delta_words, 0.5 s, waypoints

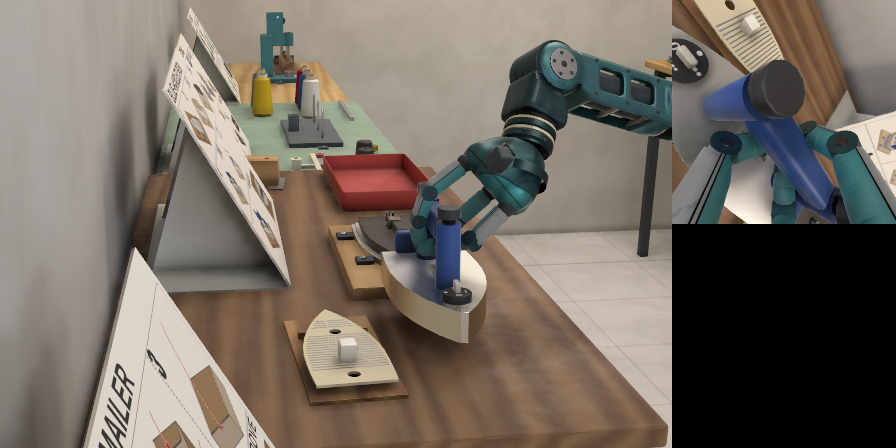R 102 345 1058, -74 66 -8, -42 -38 82, 0, tips 0 -6 151, 5 3 149, -5 3 152. Base. Camera 452, 0 29 96, 100 0 0

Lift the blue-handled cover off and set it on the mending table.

R right 1 down 35 near 9 tipaway 0 open 47t500531475i466480465m538478458 B500500500
